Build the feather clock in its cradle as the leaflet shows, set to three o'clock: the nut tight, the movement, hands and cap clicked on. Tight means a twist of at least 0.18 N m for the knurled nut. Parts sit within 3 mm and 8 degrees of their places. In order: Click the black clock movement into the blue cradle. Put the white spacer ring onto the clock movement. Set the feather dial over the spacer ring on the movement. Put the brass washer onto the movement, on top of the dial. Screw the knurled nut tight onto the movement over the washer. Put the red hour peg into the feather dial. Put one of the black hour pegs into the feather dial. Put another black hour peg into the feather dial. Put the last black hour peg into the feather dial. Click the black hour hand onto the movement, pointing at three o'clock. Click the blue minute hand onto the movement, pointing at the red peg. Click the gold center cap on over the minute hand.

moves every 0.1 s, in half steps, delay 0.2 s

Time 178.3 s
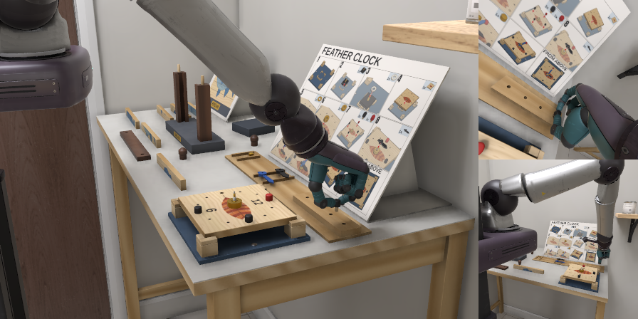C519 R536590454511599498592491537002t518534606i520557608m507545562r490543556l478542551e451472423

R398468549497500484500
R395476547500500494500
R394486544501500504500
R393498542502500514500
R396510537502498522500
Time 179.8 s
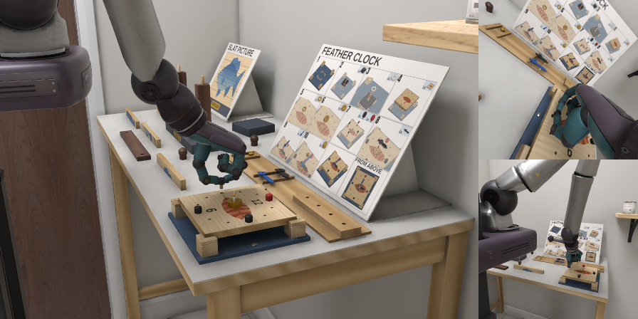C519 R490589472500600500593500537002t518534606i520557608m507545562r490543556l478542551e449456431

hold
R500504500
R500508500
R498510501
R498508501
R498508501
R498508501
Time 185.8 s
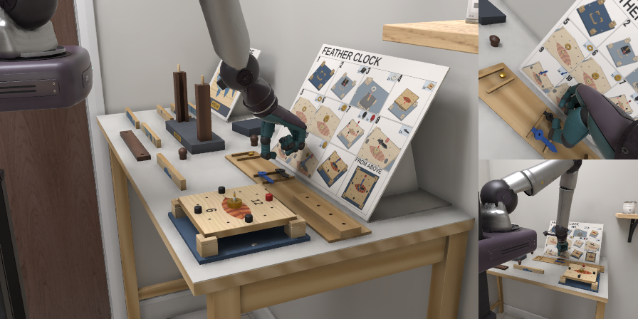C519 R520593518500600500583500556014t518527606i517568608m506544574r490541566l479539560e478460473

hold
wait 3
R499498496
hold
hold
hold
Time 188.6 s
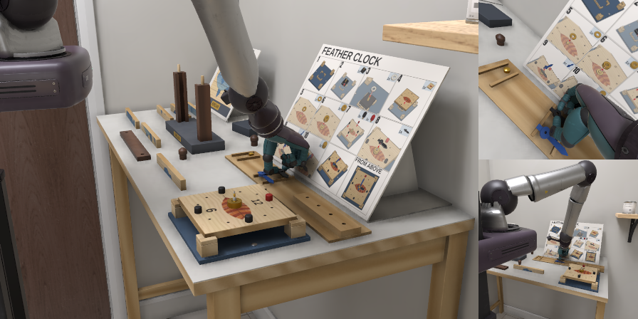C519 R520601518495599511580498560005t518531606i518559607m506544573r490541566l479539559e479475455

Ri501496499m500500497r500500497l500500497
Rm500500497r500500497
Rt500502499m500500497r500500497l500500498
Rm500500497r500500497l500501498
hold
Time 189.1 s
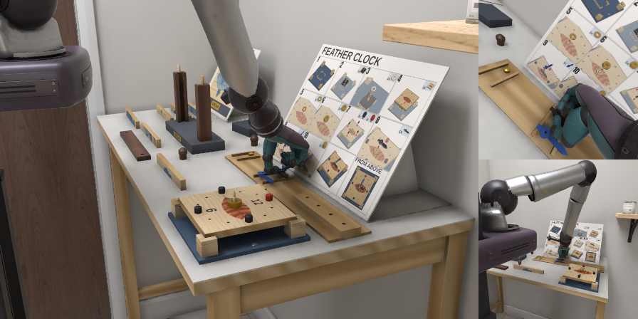C519 R520601518495599511580498560004t518533606i519560608m506544568r490540561l479539555e479475455

R498496501m500500497r500501498l500501498
R498488501
R498480501
R498474501m500501499r499501499l500501499
R492464486500500492500
R480446460498502478500
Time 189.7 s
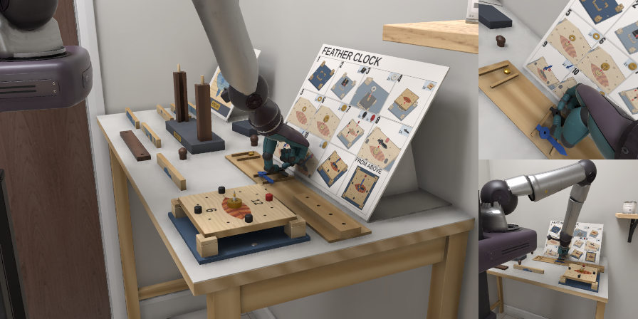C519 R520599518495599511580498560004t518533606i519560608m506544565r490541559l478540553e478473455

R465438429494504466500
R453440403494504464500
R448452388495504468500
R448462380495504476500
R447470376495504485500
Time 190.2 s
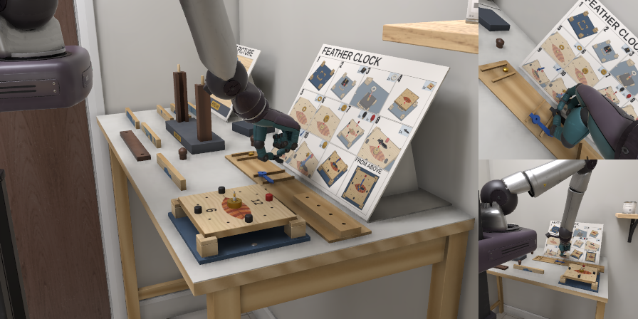C519 R515588506513599508579485559004t518533606i519560608m506545564r490542558l478541552e468461447

R447478376
R449482375496502501500e378494398
R449486377495504510500e351516383
R454490380495504518500e334538382
R459496389495504524500e338556395
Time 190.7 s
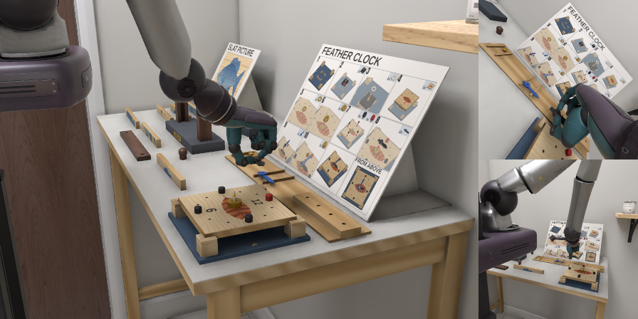C519 R505582480521598504579481558004t518533606i519560608m506545564r490542558l478541552e444459426

R469502407495502524500e374554426
R476508434495502524500e423540458
R484510461497502520500e467524480
R492512481498502513500e496510495
R496510493e506504500
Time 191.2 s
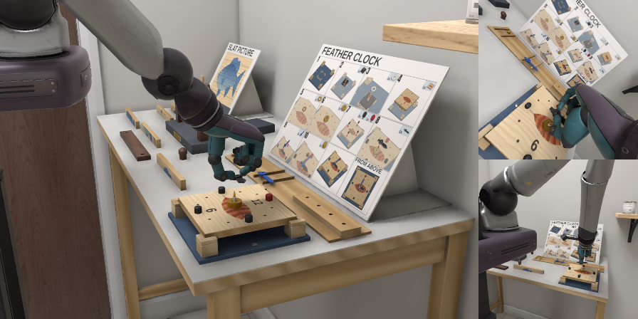C519 R496583458503600500583497556004t518533606i519560608m506545564r490542558l478541552e420468411

R499508498499500502500e509500502
Re507498502
hold
hold
hold
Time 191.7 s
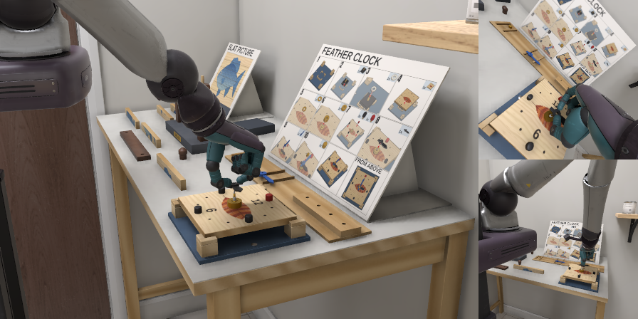C519 R496584457500600499583500556004t518533606i519560608m506545564r490542558l478541552e421469411

hold
hold
hold
R497500505
hold
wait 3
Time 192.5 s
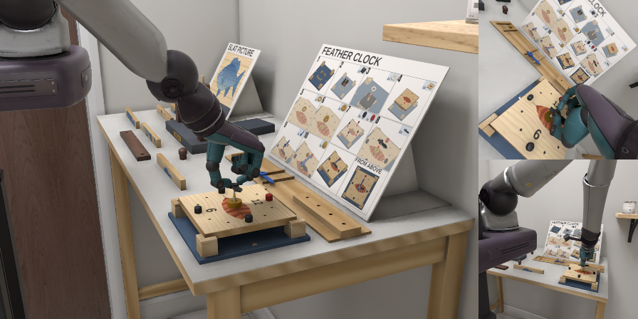C519 R496585457500600499583500556004t518533606i519560608m506545564r490542558l478541552e422468411

R500504500505496503500
R499510498507492504500
R499510496507492502500
R499510498
R501508502
R501510502
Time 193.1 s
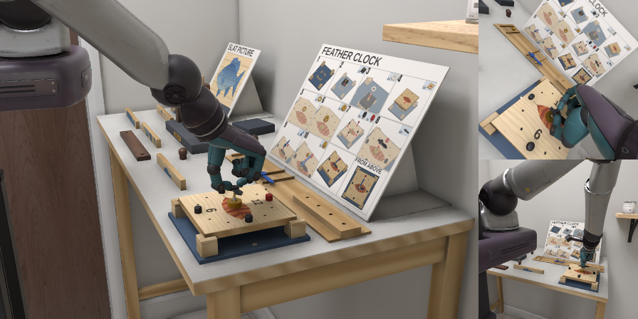C519 R496586457499600503581500559004t518533606i519560608m506545564r490542558l478541552e417477407

R498510501
R498508501
R498508501
R499508502
R499508502
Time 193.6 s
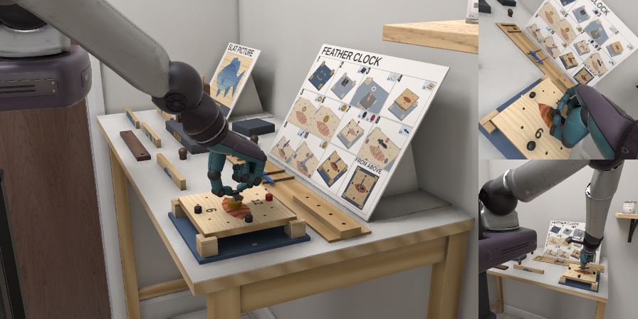C519 R496588457499600503581499559004t518533606i519560608m506545564r490542558l478541552e418478406

R499506502
hold
hold
hold
R499502502500494500500t501503499i501494497m500500501
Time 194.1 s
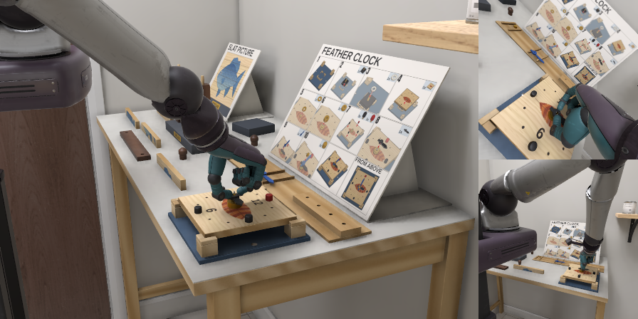C519 R496590457499600503581499559004t518533606i519560608m506545564r490542558l478541552e418479406

R499504502500488500500t501506497i501491495
R498508501500488500500t502509496i502489494m501500500r500501499
R498514501t501508496i502490494m500500499
R498518501t501506497i502491495m500500498r500501498l500500499
R498522501t500507497i501490495
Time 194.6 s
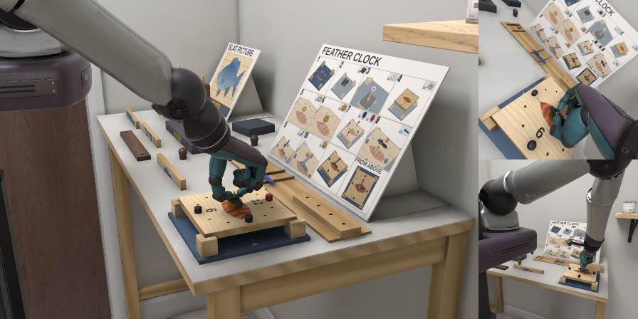C519 R496590457498600503577499564004t519533606i519560608m507545564r490542557l478541552e417484405

R499524502t500508497i501489495
Rt500509496
R499520502
hold
R497508503
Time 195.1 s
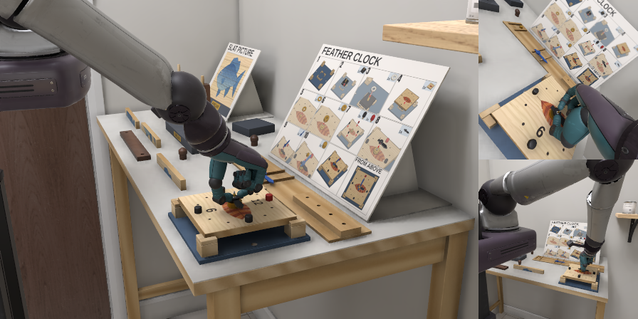C519 R496592457499600503577499564005t519533605i518560607m507545563r490543556l478541551e417485405

R497496503
R497490503
R497486503
R499486502
R498486501
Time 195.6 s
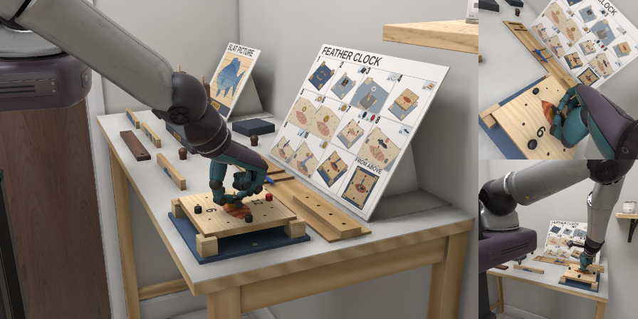C519 R496592457498600503577499564004t518533606i518559608m507545563r490543556l478541551e417484405

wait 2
R498490501i502489493
R498492501t501507497i502492495
Rt500503498i501497498
Rt500499500i500501500
Rt500496501i499503499
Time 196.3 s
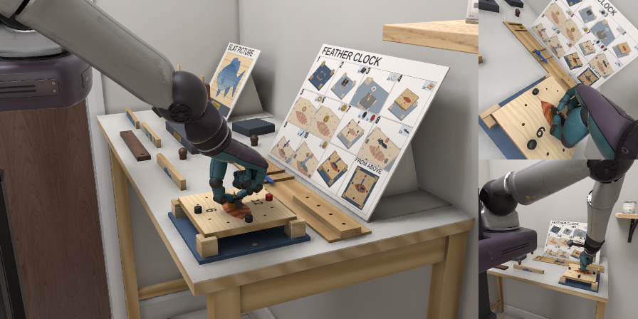C519 R496591457498600503577500564004t518533607i518559609m507545563r490543556l478541551e417484405

Rt500494501i499505500
Rt499494501i499509500m500499505r500498503l501499504
Rt499497499i499506499m500498507r500498506l500499503
Rm500498507r500500505l501498506
R499500502m500500506r500500502l500500503
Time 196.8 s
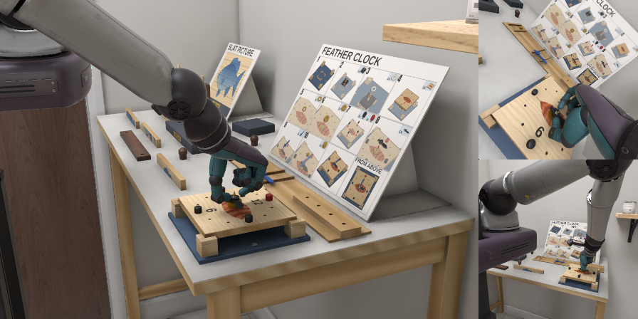C519 R496590457498600503577499564014t518526607i517567608m507543567r490541559l478541554e416483405

Rm500501504r500500502l500500503
Rm500501503r500500502l500500502
Rr500500502
Rr500500502
Rl501500501
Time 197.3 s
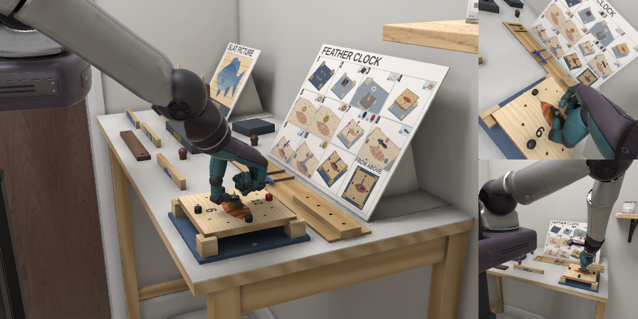C519 R496590457498600503577499564014t517526606i517568608m507543574r490541564l478540558e417484405

Rr500500502
R499494502r500499501
R499482502r500499501
R498468501r500499501
R498460501
R500452513500502492500
R503446532500502479500
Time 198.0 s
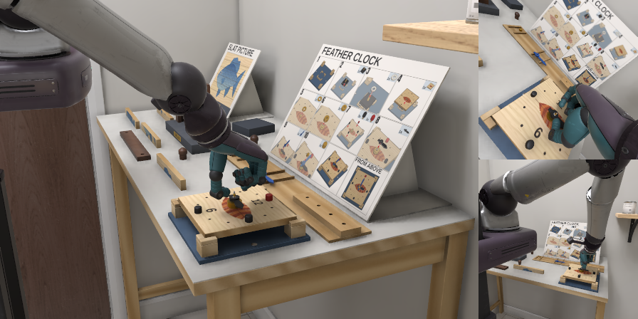C519 R496586457498600503577500564014t517526606i517568608m507543574r490540566l479540559e415481405

R508450562499504467500
R513466594499504463500
R519484615498504465500
R526496624500504473500
R530506623499506482500
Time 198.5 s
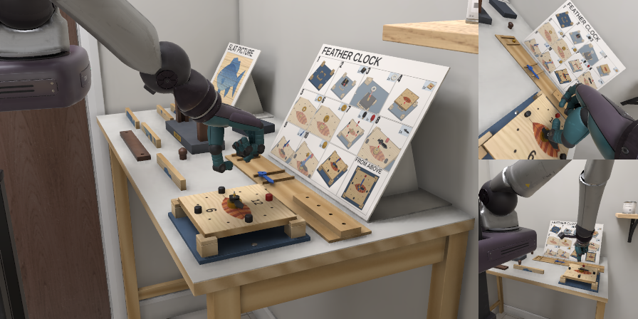C519 R499578471519598502577484562014t517526606i517568608m507543574r490540566l479540559e427463415

R529514621498506492500
R529522621497506505500
R530528623498506515500e620494633
R530534616499506523500e605492646
R525540601500506529500e587488656
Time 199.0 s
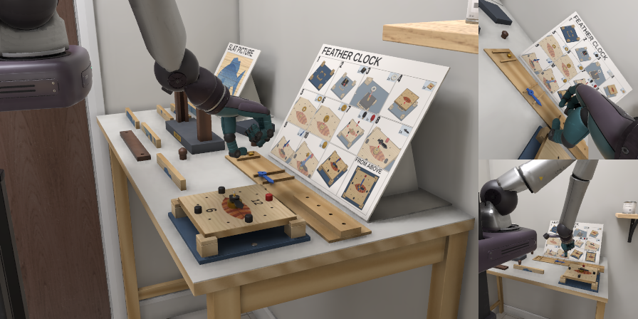C519 R506581497522598501579482559014t517526606i517568608m507543574r490540566l479540559e460457441

R521540579500504529500e566492639
R514540554500504527500e546502605
R509536531499502519500e531512564
R505528515500502513500e520516532
R501516504
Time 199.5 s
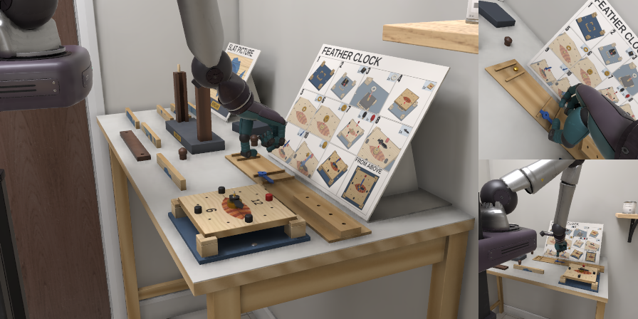C519 R510590513502600500582498556014t517526606i517568608m507543574r490540566l479540559e474457467

R499508502
hold
hold
hold
hold
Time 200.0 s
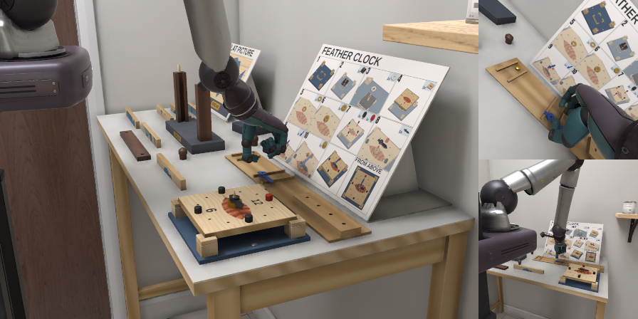C519 R510593514500600500583500556014t517526606i517568608m507543574r490540566l479540559e475458468

hold
R497498497
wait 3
R499518498500498500500
R499534498
R499540498
R499530498
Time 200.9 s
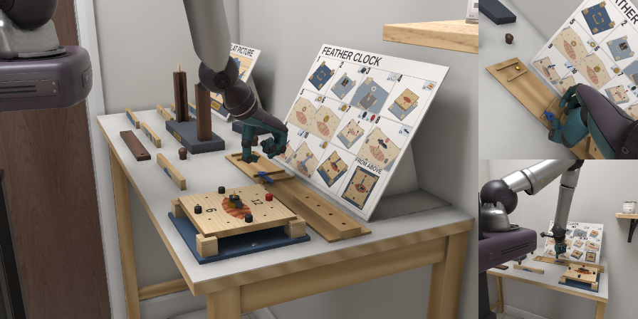C519 R510594514500600500582500557014t517526606i517568608m507543574r490540566l479540559e477461468

R499520498
R498514499
R498510501
hold
hold
